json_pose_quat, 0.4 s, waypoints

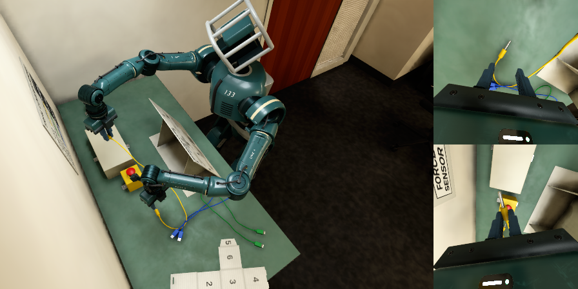R 607 -78 285, 0 1 -100, -90 -43 -1, 12. L 547 193 105, 0 -1 -100, -95 -32 0, 46. Base. Camera 657 679 1089, -39 -48 -79, -83 56 6
{"right": {"position": [0.607, -0.078, 0.285], "rotation": [0.006, -0.846, 0.533, 0.002], "gripper": 0.012}, "left": {"position": [0.547, 0.193, 0.105], "rotation": [0.003, 0.811, -0.585, 0.002], "gripper": 0.046}, "base": [0.000, 0.000, 0.000]}

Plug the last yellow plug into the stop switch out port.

{"right": {"gripper": 0.000}, "left": {"position": [0.560, 0.196, 0.037], "rotation": [-0.002, 0.694, -0.720, 0.006]}}
